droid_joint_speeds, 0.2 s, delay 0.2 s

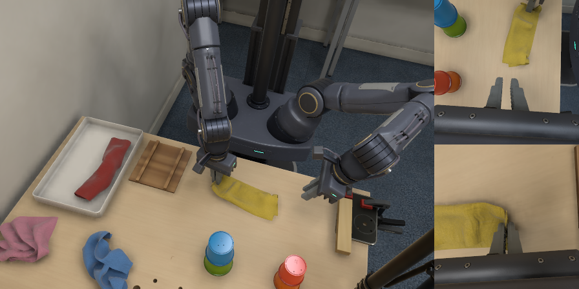R joints -45 36 -22 112 -3 41 40, 386 -32 14, 2 7 -100, -19 -98 -7, 3. L joints 58 40 85 90 -35 85 -62, 450 226 171, 0 -43 -90, -100 0 0, 13. Torso joints 325. Base. Camera 1049 124 988, -63 -16 -76, -31 95 6

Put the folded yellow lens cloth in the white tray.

[-0.01, -0.01, 0.00, -0.01, 0.00, 0.03, 0.01, 1.00, 0.00, 0.00, 0.00, 0.00, 0.00, 0.00, 0.00, 0.88, 0.000, 0.000, 0.000, 0.00]
